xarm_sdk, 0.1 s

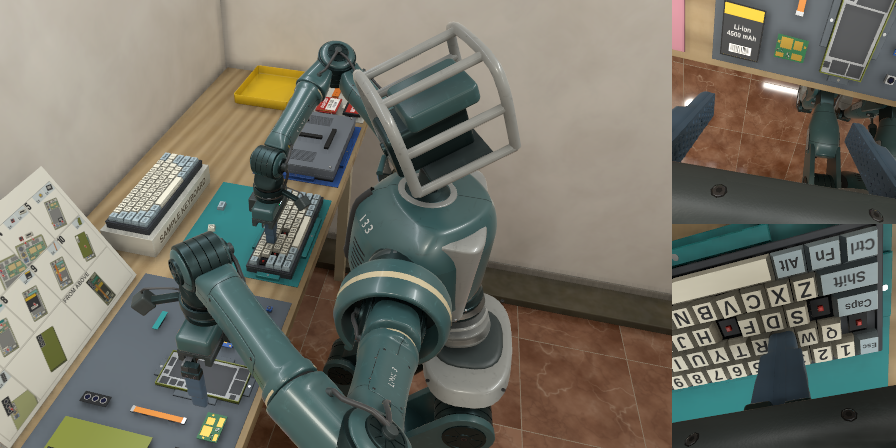R 360 -125 42, 0 0 -100, 1 100 0, 0. L 287 344 205, 0 0 -100, 0 -100 0, 110. Base. Camera 35 795 887, 14 -76 -64, -97 -22 4
right.set_servo_cartesian([359.9, -124.7, 42.4, -179.7, 0.3, 179.6])
right.set_gripper_position(0)
left.set_servo_cartesian([287.5, 344.2, 204.6, 179.9, -0.2, 0.0])
left.set_gripper_position(850)
base.move(0.0, 0.0, 0.0)

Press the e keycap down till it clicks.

right.set_servo_cartesian([361.0, -124.6, 47.4, -180.1, -0.3, 179.1])
right.set_gripper_position(185)
left.set_servo_cartesian([288.9, 344.1, 204.7, 179.9, -0.1, 0.0])
base.move(0.0, -0.1, 0.0)
